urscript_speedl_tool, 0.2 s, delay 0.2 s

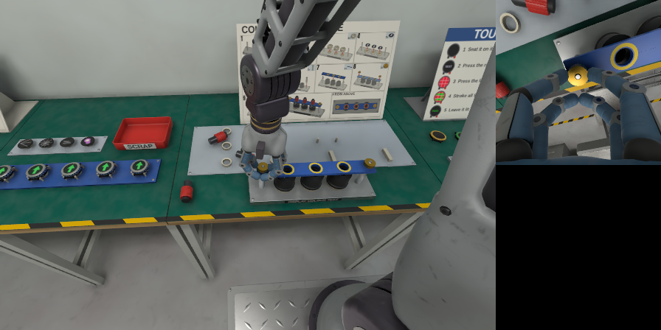R 35 438 339, 0 100 0, 97 0 -24, 22, tips 18 -19 146, 18 19 146, -18 7 142, -18 -7 142. Base. Head -4 51. Camera 546, 0 78 63, 100 0 0

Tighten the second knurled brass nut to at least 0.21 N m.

speedl(in_tool([-0.001, -0.012, 0.000, 0.03, -0.03, 0.87]), a=5)
rq_move(238)
set_thumb([-0.002, -0.051, 0.017])
set_index([0.000, 0.061, 0.023])
set_middle([0.000, 0.000, 0.000])
set_ring([0.000, 0.000, 0.000])
set_base([0.000, 0.000, 0.00])
set_head([0.00, 0.00])
